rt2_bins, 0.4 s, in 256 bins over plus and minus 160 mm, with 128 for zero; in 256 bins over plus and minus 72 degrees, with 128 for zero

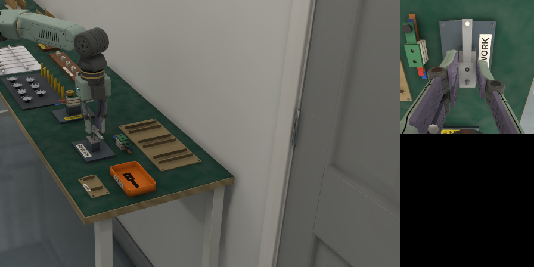R 644 -91 89, 0 0 -100, -100 8 0, 21. Camera -10 -1458 867, 53 71 -47, 82 -58 6

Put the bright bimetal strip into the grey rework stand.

0 128 128 124 128 128 128 227
